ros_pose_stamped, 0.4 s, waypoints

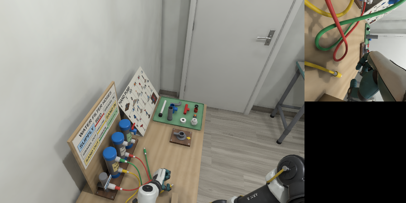R 401 -298 58, -67 -27 -69, 38 -93 0, 15, tips 17 26 106, 17 68 107, 6 44 74, -10 40 66, -21 39 59. Base. Camera 402 152 1001, 13 -73 -67, -98 -17 -1
pose: {position: {x: 0.4008, y: -0.2980, z: 0.0581}, orientation: {x: 0.903, y: 0.176, z: -0.385, w: 0.077}}
gripper: {position: 0.0150}
thumb: {thumb_x: 0.0170, thumb_y: 0.0257, thumb_z: 0.1062}
index: {index_x: 0.0172, index_y: 0.0681, index_z: 0.1075}
middle: {middle_x: 0.0065, middle_y: 0.0435, middle_z: 0.0745}
ring: {ring_x: -0.0099, ring_y: 0.0403, ring_z: 0.0658}
little: {little_x: -0.0212, little_y: 0.0389, little_z: 0.0594}
base: {forward: 0.0000, left: 0.0000, turn_left: 0.000}

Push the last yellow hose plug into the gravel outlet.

pose: {position: {x: 0.3931, y: -0.2900, z: 0.0094}, orientation: {x: 0.910, y: 0.139, z: -0.385, w: 0.059}}
thumb: {thumb_x: 0.0164, thumb_y: 0.0260, thumb_z: 0.1061}
index: {index_x: 0.0173, index_y: 0.0679, index_z: 0.1074}
middle: {middle_x: 0.0065, middle_y: 0.0435, middle_z: 0.0746}
ring: {ring_x: -0.0100, ring_y: 0.0403, ring_z: 0.0655}
little: {little_x: -0.0208, little_y: 0.0386, little_z: 0.0588}
base: {forward: 0.0001, left: 0.0000, turn_left: 0.000}
